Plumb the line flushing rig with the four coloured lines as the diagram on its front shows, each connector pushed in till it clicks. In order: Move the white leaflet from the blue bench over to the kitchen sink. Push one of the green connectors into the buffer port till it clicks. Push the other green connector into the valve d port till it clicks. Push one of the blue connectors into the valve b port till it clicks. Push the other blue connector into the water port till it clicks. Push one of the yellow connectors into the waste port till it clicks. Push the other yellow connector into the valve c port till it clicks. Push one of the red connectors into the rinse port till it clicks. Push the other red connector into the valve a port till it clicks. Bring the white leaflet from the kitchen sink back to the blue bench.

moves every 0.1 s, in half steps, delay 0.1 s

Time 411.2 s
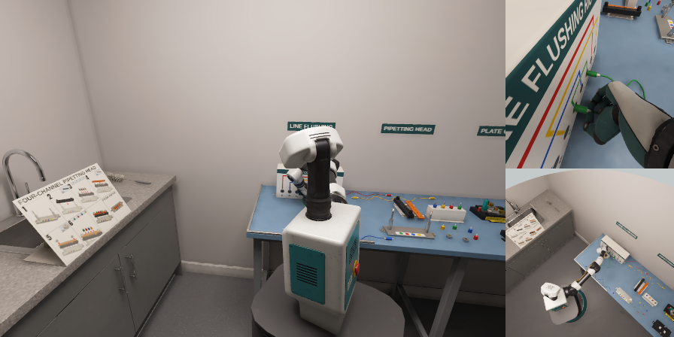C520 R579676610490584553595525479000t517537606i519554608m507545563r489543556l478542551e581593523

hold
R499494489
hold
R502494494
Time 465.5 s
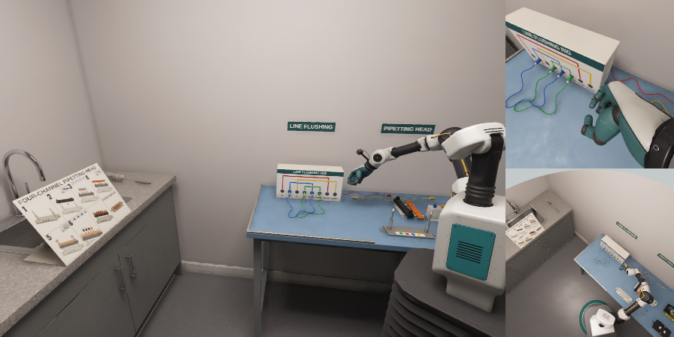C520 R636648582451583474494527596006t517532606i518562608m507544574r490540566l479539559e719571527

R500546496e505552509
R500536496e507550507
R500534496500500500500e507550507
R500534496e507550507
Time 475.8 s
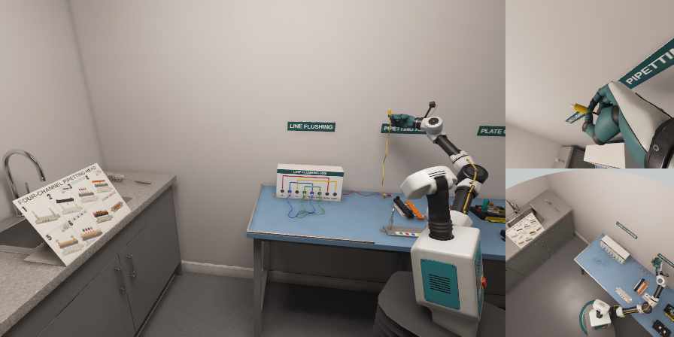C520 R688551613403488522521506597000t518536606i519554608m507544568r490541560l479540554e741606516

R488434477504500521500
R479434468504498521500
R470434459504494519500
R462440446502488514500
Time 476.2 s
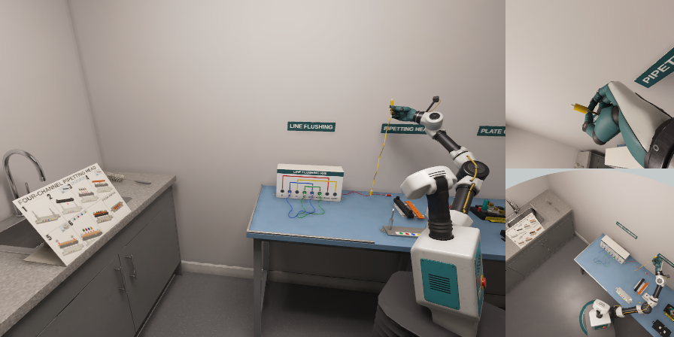C520 R684538607406473520519507598000t518536606i519554608m507544568r490541560l479540554e739601513

R453450437501482512500
R443462427501478508500
R434472420499472506500
R429482412498470502500
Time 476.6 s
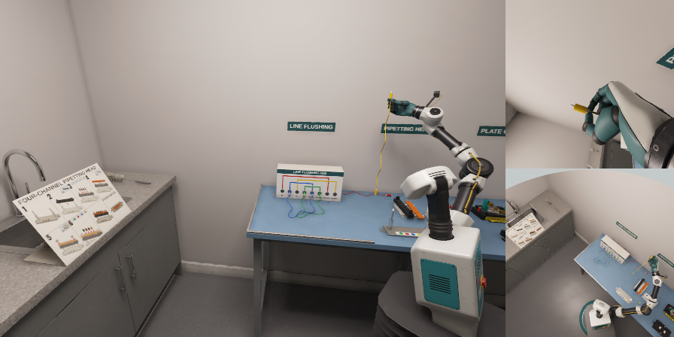C520 R674530595406468508506507600000t518536606i519554608m507544568r490541560l479540554e739598510

R424490405496468500500i500497499
R422494401494468495500t500502499i500498499
R420496399495470493500i500497499
R422496399497474494500t500503499m500500499r499500499
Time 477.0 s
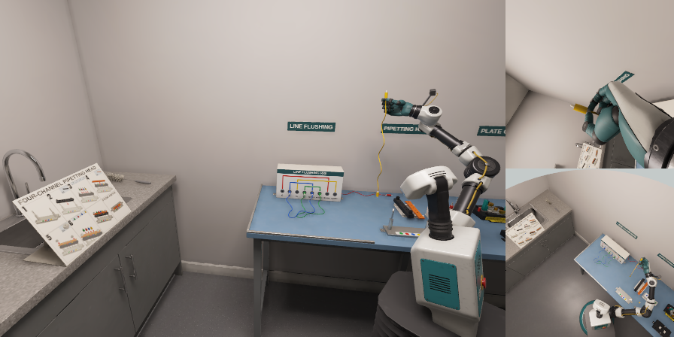C520 R658528576406469488484511598000t518536606i519554608m507544568r490541560l479540554e740594505

R424498399497476494500i501496498r499501498l500500499
R430498404497480492500t501505498m500501498l500501498
R433498408497484490500t501504498m500501498r500501498
R441498417499490490500
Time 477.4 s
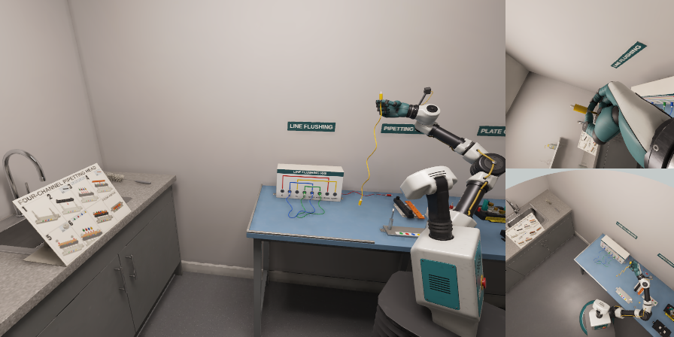C520 R643529555407473475470515594000t518537606i519553608m507544566r490542559l478541553e739589498

R449498428499494492500t500502499i500498499m500499500
R460498439501496494500m500499502r500500501l500499501
R469500450503498494500r500499502l500499502
R480506464503500494500
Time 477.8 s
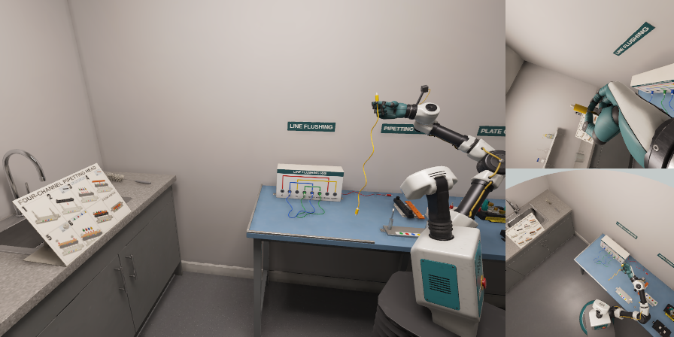C520 R633529541407478471467518593000t518536606i519554608m507544566r490542558l478541553e736582489

R487514472505502494500
R490530481505498490500
R491548489505496487500
R490572497506494483500
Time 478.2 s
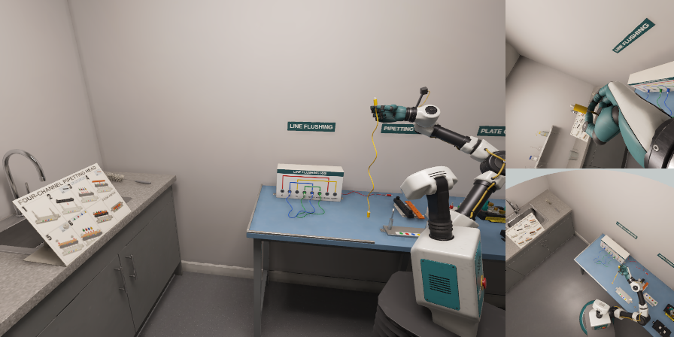C520 R630535536406485470468517593000t518536606i519554608m507544567r490541560l478540554e737582486

R486588500506492479500
R481598506507494475500
R477602512509496473500
R472606515511500473500t500504498i500497498
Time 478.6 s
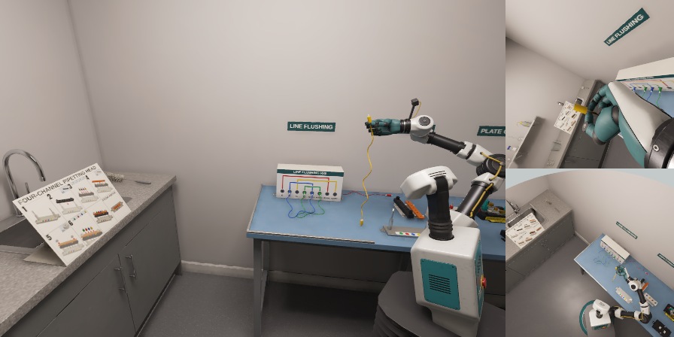C520 R627558538406504466467517593000t518536606i519554608m507544567r490541560l478540554e741589494

R470606521511502471500i501496498m500500499r500501499l501500499
R467606523509504471500m500501498r500501498l501501498
R465608524507504469500t501505498i501495498
R467606527507506471500m500501498r500501498l500501498
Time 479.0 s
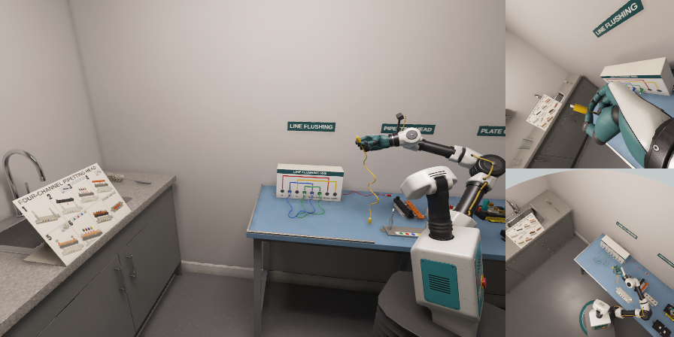C520 R620582544408525468472517594000t518537606i519553608m507545565r490542558l479541553e739590501

R467606527507506473500m500500498r500501498
R467606525505506474500
R469606525503508476500
R474598521500508480500
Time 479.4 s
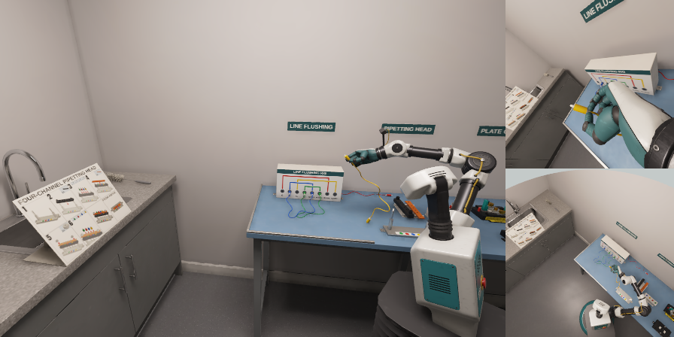C520 R614603549413541473478518596000t518537606i519553608m507545563r490543557l478541551e734589504

R478582518500506484500
R487558511501504488500
R491538505501504492500t500504498i500497498
R498514502t500503499i500498499m500500501r500499501l500500501
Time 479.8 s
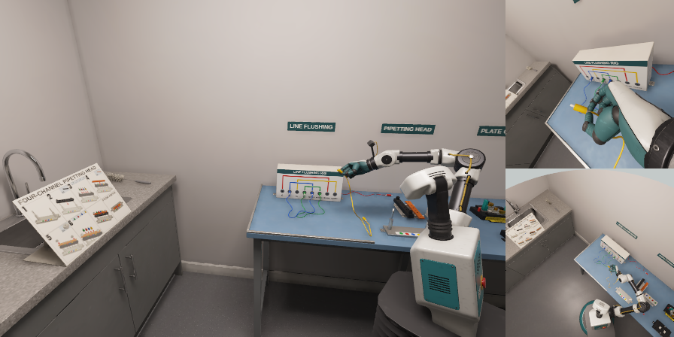C520 R610620554417550476484520597000t518537606i519553608m507545563r490543557l478541551e727587509

R500502498m500500503r500499502l500499502
R500496498500500498500r500499503
Rm500500503l501499502
hold
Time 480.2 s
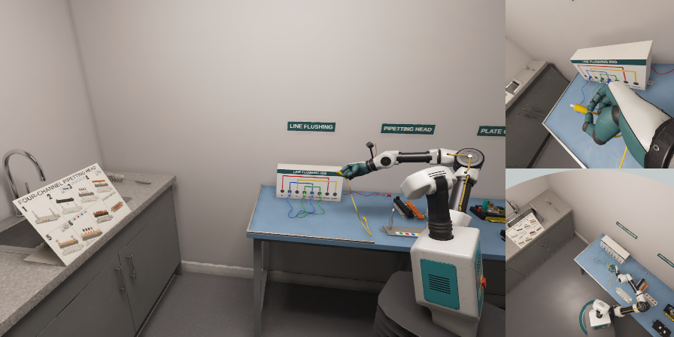C520 R610621554417551476485520597000t517536606i519554608m507544566r490542559l478540553e727587509

hold
R500498496
hold
hold
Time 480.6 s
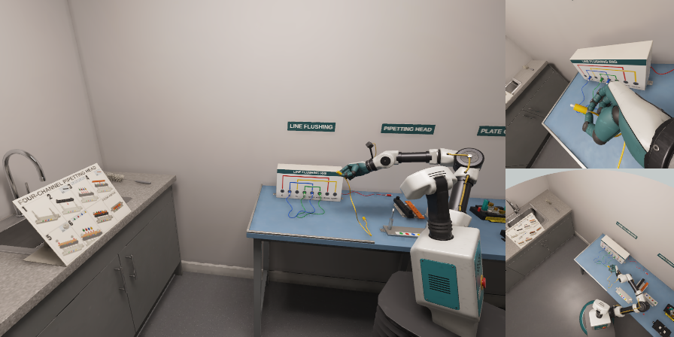C520 R610621554417551476485521597000t517536607i519554608m507544567r490542560l479540554e727586509

hold
B502499509
B505498525
B508497544
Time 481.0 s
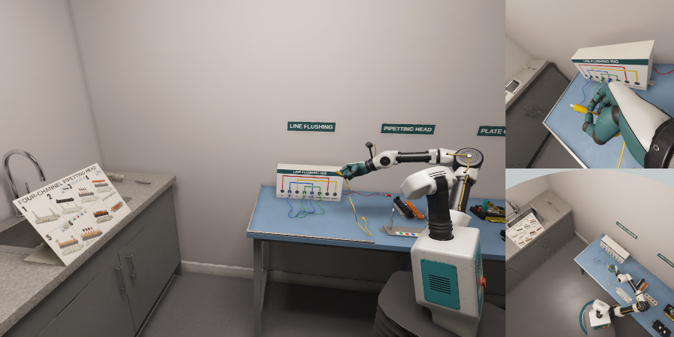C520 R608621553417551475483520597000t517536607i519554608m507544567r490542560l479540554e726587509

B511496557
B512496563
B512496562
R502494494 B510496554
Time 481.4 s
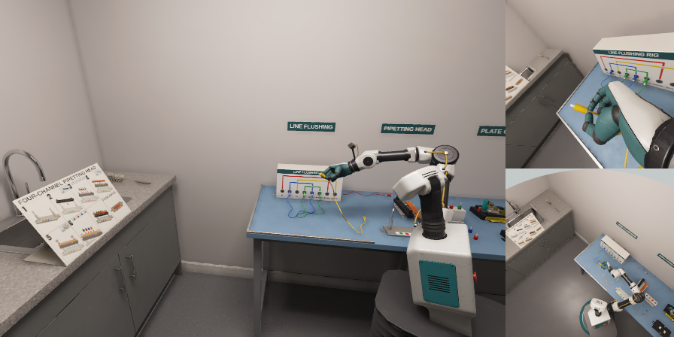C520 R581621544424551460466521592000t517536607i519554608m507544567r490542560l479540554e704586523

B508497540
B504499521
hold
hold
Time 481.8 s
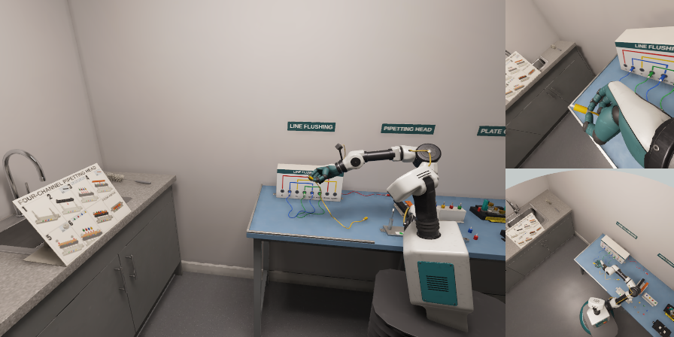C520 R571621539427551454459521589000t517536607i519554608m507544567r490542560l479540554e696586527

hold
hold
hold
hold
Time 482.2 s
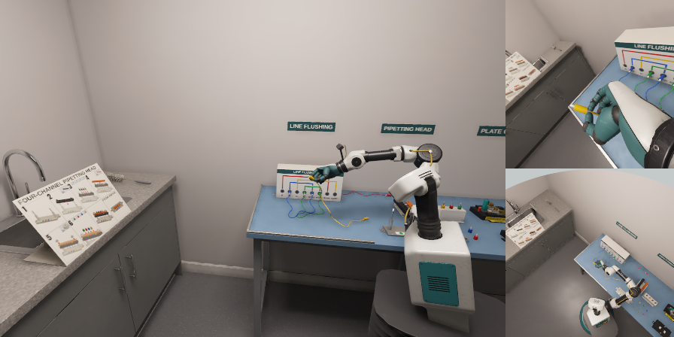C520 R571621539427551455459520589000t517536607i519554608m507544567r490542560l479540554e696586527

hold
R502496496
hold
hold
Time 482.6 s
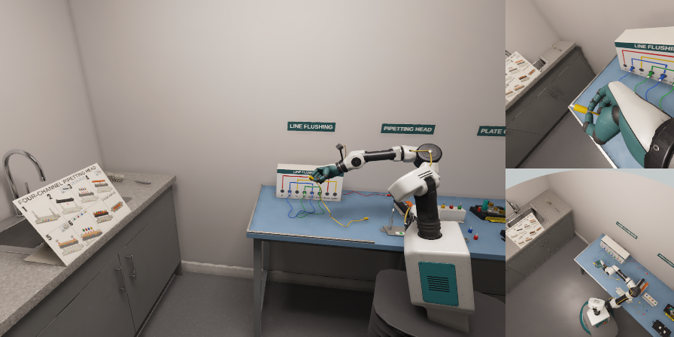C520 R571621539427551455459520589000t517536607i519554608m507544567r490542560l479540554e696586527

R506498502501502498500
R511500509503504497500
R520504515506508491500
R529510518505510487500
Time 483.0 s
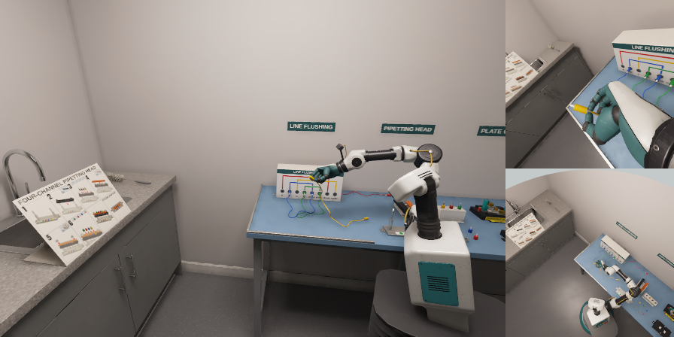C520 R573622540427552457461520590000t517536607i519554608m507544567r490542560l479540554e696587528

R540518525506514481500
R549528533505520476500
R559534541503528471500i501496498
R567540547498536469500t501504498
